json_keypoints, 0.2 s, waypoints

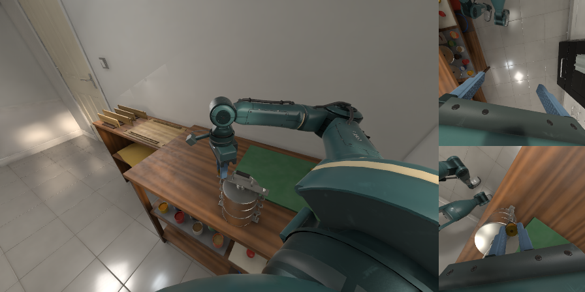R 365 -272 187, -1 0 -100, 95 -32 -1, 23. L 388 308 334, 0 0 -100, 0 100 0, 110. Base. Head -38 36. Camera 98 -54 540, 64 -50 -59, -61 -79 0
{"right": {"points": [365.8, -271.4, 307.0, 344.6, -265.1, 187.1, 385.4, -278.7, 186.9]}, "left": {"points": [387.8, 308.5, 454.3, 387.8, 373.5, 334.3, 387.9, 243.5, 334.3]}, "base": [0.0, 0.0, 0.000], "head": [-0.662, 0.627]}

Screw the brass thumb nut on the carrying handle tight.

{"right": {"points": [366.1, -270.2, 306.0, 355.0, -268.1, 186.1, 373.9, -274.5, 185.9]}, "left": {"points": [387.7, 308.7, 453.6, 387.7, 373.7, 333.6, 387.9, 243.7, 333.6]}, "base": [0.0, 0.1, 0.000]}
